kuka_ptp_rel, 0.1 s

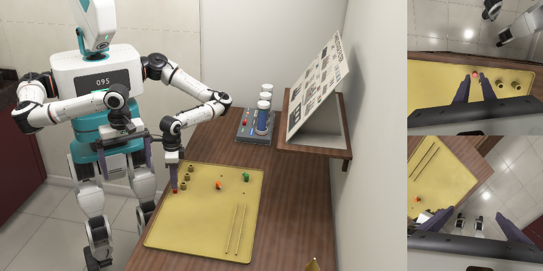R joints 95 7 -75 70 -91 107 -117, 508 -15 252, 0 0 -100, 0 -100 0, 128. L joints 58 42 -68 114 68 -98 -47, 401 173 52, 0 0 -100, -93 38 0, 28. Torso joints 391. Base. Camera 1507 -177 985, -78 34 -53, 40 91 -1

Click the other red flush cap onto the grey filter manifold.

L: PTP_REL {A1 -0.85, A2 -0.08, A3 -0.61, A4 -0.46, A5 -1.06, A6 1.03, A7 -0.21}
